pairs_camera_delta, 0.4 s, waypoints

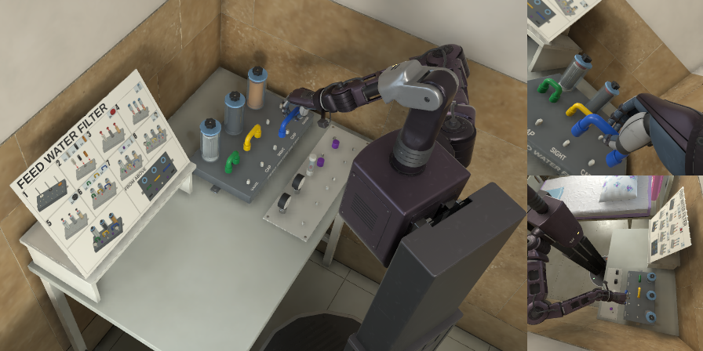R 77 -170 1769, -29 45 84, -81 -59 4, 10, tips 13 27 104, 20 50 105, 5 49 106, -9 35 47, -18 35 43. Base. Camera 1475, 7 -60 -80

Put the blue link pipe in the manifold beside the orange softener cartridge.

position x=-31 y=-65 z=+79 rotation rx=+0.2 ry=+0.1 rz=+0.1 grip=-10 thumb thumb_x=+0 thumb_y=+14 thumb_z=-5 index index_x=-1 index_y=-6 index_z=-2 middle middle_x=+0 middle_y=-8 middle_z=-4 ring ring_x=+0 ring_y=+0 ring_z=+0 little little_x=+0 little_y=+0 little_z=+0 | base forward=+0 left=+0 turn_left=+0.0
